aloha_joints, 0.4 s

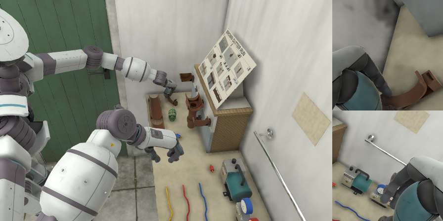R joints 116 100 -79 136 72 -81 56, 470 -464 497, 10 2 -99, 95 -31 9, 24, tips 21 36 153, 34 80 154, 9 80 154. L joints 86 32 -97 57 44 -55 62, 916 344 46, -7 20 -98, -95 -33 0, 8, tips 21 -36 153, 24 -74 154, 9 -54 85. Torso joints 537. Base. Camera 239 -914 1161, 35 66 -66, 89 -45 2
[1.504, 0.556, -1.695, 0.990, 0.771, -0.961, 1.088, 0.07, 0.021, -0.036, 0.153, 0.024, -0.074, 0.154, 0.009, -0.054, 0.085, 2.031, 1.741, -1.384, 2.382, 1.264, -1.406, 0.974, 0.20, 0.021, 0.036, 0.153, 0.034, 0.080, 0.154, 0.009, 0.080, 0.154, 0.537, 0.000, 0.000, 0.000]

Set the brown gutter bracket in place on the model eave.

[1.534, 0.583, -1.679, 1.043, 0.782, -1.005, 1.074, 0.00, 0.023, -0.056, 0.147, 0.027, -0.055, 0.148, 0.009, -0.055, 0.079, 2.030, 1.741, -1.385, 2.381, 1.263, -1.406, 0.974, 0.20, 0.021, 0.035, 0.153, 0.034, 0.080, 0.154, 0.009, 0.080, 0.155, 0.537, 0.000, 0.000, 0.000]
